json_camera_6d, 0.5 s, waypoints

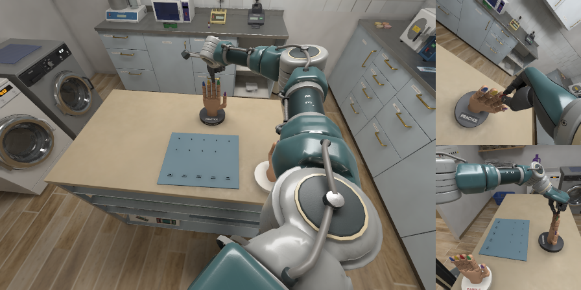R -19 -314 817, 3 50 87, 10 -86 49, 0, tips 15 36 124, 17 51 126, 6 45 63, -10 43 56, -22 42 51. Base. Camera 719, 0 -60 -80
{"arm": {"position": [-0.019, -0.314, 0.817], "rotation": [-0.995, -0.070, 0.071, 0.096, -0.864, 0.494], "gripper": 0.000, "thumb": [0.015, 0.036, 0.124], "index": [0.017, 0.051, 0.126], "middle": [0.006, 0.045, 0.063], "ring": [-0.010, 0.043, 0.056], "little": [-0.022, 0.042, 0.051]}, "base": [0.000, 0.000, 0.000]}

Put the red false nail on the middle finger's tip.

{"arm": {"position": [-0.019, -0.314, 0.817], "rotation": [-0.995, -0.070, 0.071, 0.096, -0.864, 0.494], "gripper": 0.006, "thumb": [0.015, 0.032, 0.124], "index": [0.015, 0.062, 0.125], "middle": [0.006, 0.043, 0.072], "ring": [-0.010, 0.040, 0.064], "little": [-0.021, 0.040, 0.056]}, "base": [0.000, 0.000, 0.000]}
